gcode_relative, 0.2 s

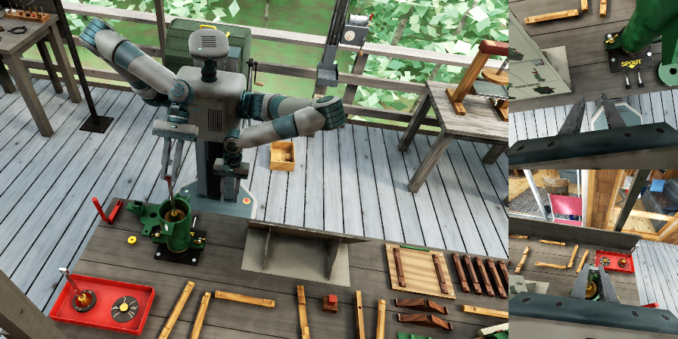R 637 12 424, 71 0 -71, 0 -100 0, 21. L 470 175 158, 20 0 -98, 0 -100 0, 40. Base. Camera 1307 310 1206, -69 -4 -72, -14 99 8

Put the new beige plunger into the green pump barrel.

T1 G91 G1 X0.6 Y-0.5 Z-5.1 A0.0 B0.0 C0.0 S0.0
